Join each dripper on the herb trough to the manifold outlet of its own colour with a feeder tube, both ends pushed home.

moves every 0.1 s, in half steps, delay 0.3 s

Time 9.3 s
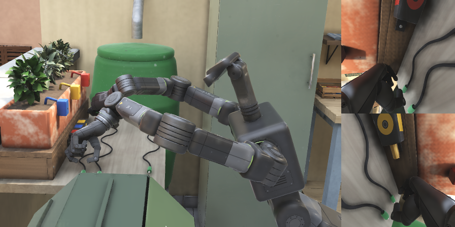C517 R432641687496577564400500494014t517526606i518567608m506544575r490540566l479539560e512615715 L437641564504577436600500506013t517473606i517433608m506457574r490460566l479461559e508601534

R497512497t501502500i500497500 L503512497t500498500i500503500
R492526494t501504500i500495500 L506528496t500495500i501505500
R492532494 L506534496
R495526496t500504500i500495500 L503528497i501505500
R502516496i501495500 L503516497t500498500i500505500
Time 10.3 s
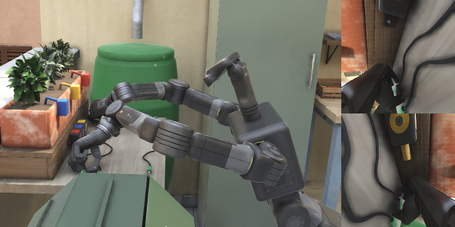C517 R430648686496577564400500494003t517533606i519557608m506543574r490540566l479539560e510618714 L437648563504577436600500506002t517467606i518443608m506457574r490460566l479461559e507604532

Rt500503500i501495499 Li500505500
Rt500503500i501495499 L503500499t500497500i500504500
R503488497502498501500t500503500i501495499 L505490498498502499500t500502500i500505499
R507476494503494499500t500503500 L505478498498506499500i501505499
R513468490501484498500t500505500e500494500 L509464499500516500500i501505498e514482487
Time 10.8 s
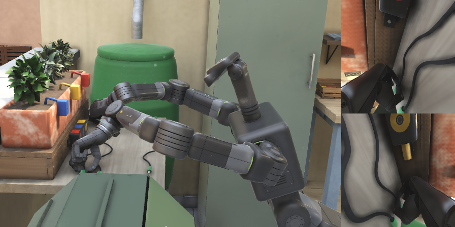C517 R430648686496577564400500494000t518537606i519552608m506543574r490540566l479539560e510618714 L437648564504577436600500506000t517464607i519447608m506457574r490460566l479461559e507604532

R520466484501472498500t500504498i500496497m500500499r500500499e516486518 L514456504498528499500t501493497i501504497m500500499r500500499l500499499e522480475
R531466472501462498500t501510494i502490492m500500497r500500497l500500498e523484527 L521448507497540497500t501489495i501506495m500500497r500500497l500500497e527478462
R540466456503454497500t502516490i503484488l501500497e523488527 L527442509498548495500l501500497e532478455
R546472443504450495500t502517489i504484487m500500497r500500497 L530436511500552496500t501490495i502507495m500500497r500500497l501500497
R550476434502450494500m500500497r500500497l501501497 L531434513500554496500t501490495i502508495m500500497r500500497l501499497
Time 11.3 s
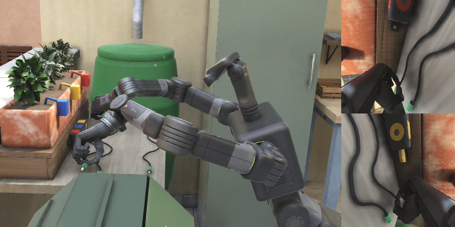C517 R434641682485576563403502475000t517537607i519552609m506544573r490540565l478539559e514615718 L439639564492576435599498486000t518465607i519449608m506457573r490460565l479461558e512600526

R550484428502452494500m500500497r500500497 L530438517498552495500t501489495m500500497
R546488422502450494500m500500497r500500497l501501498 L529438519498552495500t501488494i502509494m500500497r500500497l500500498
R539492419502450494500m500500497r500500497l500500498e496496494 L524440519498552495500t501487493i502510493m500500497r500500497l500500498
R534496416502452496500m500500497l500500498e492494488 L520440519498552495500t501486492i502511492m500500497l500500498
R525498415502452496500m500500497r500501497l500500498 L514444519497552497500t502485491i503513491m500500497r500499497l500499498
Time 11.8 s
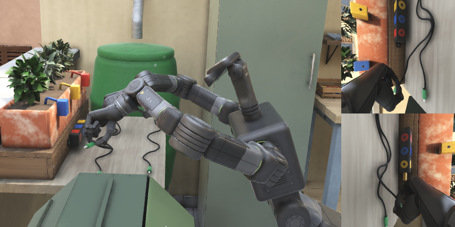C517 R445636665461575553424507435000t517538607i519552609m506544569r490540561l479540555e517614722 L446623569466576444581494442000t518464607i519449608m506456568r490460561l479460554e521596515

R516500418502450494500m500500497l500501498 L507446518497552497500t502484490i503514490m500500497
R504504424502450494500m500500497r500501498 L498452519498552495500t502483490m500499498l500499499e498504499
R494504428502450496500m500501498r500501498 L490456518498552495500m500499498r500499499l500499499
R486506435502450496500l500501499 L484462517497554497500
R478506445502452496500m500501499r500501499 L479472513497552497500m500499499r499499499
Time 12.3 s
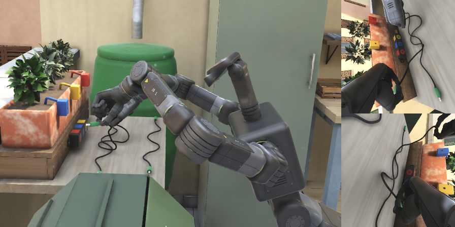C517 R449637640443576532464512407000t517538607i519552609m506544564r490541557l478541552e514614717 L447608575445576466542489410000t518463607i519449608m506456564r490459557l478459551e523596511

R472506458502458496500r499502499 L476480509497546497500i504515489r499499499
R473504471502466496500 L475486507497536497500
R472504484501480498500 L472492503499522497500r500498499
R472504490 L471496503
R483500495 L481498503
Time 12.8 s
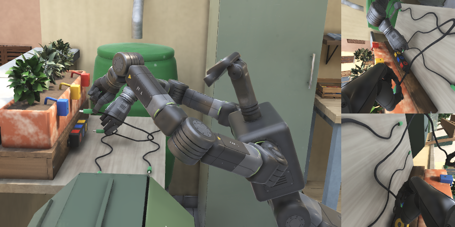C517 R442639628439578511501514401000t517538607i519552609m506545563r490543556l478542551e508618710 L440603579439578488503487401000t518463607i519449608m506455562r490458556l478459551e518599517

hold
R502496501 L502496501499500502500
hold
L503498499
hold
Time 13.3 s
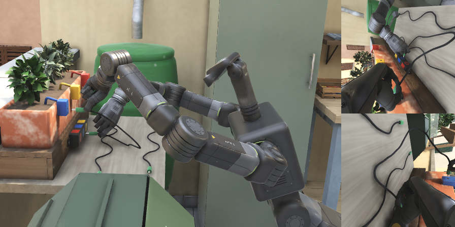C517 R439639627438578510502514401000t517538607i519552609m506545563r489543556l478542551e506619707 L437602579438578489501487401000t518463607i519449608m506455562r490457556l478459551e515599520

hold
R504498502
hold
hold
hold
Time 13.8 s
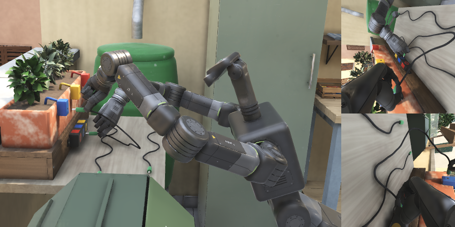C517 R439639627438578510502514401000t517538607i519552609m506545563r489543556l478542551e506620707 L437603579438578489501486401000t518463607i519449608m506455562r490457556l478459551e515600520

hold
R493496501 L489500506499502497500
R486494503501502503500 L477502512499504497500
R481496503e496496489 L474504511
R482498501e496496489 L481502503
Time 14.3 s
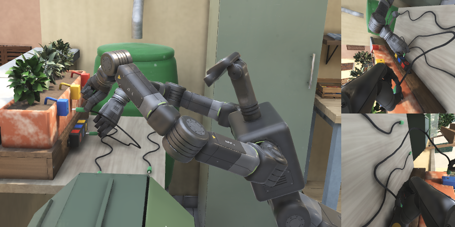C517 R438639627438578510502514401000t517538607i519552609m506545563r489543556l478542551e506620707 L436603579439578489501486401000t518463607i519449608m506455562r490457556l478459551e515599521

R482498501 L486498498500500500500
R475504502 L480504496
R470508504500502500500 L474510495
R464508508 L468514493i503515490
R461510509t502517491 L463516491500496500500
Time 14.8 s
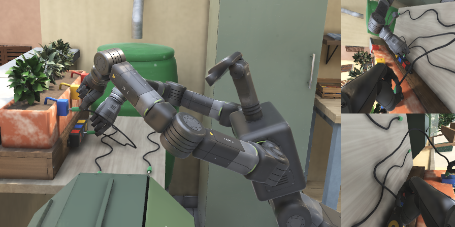C517 R435638627438578510501514401000t518537606i519552608m506545563r489543556l478542551e505619705 L433602581440579490498486401000t518463606i519449608m506455562r490457556l478459551e512599526

R459514511i504484490 L456518490
R456518512t502517492 L454520491
R452520514 L451522488
Ri503484491
R456526512501504498500 L452522484
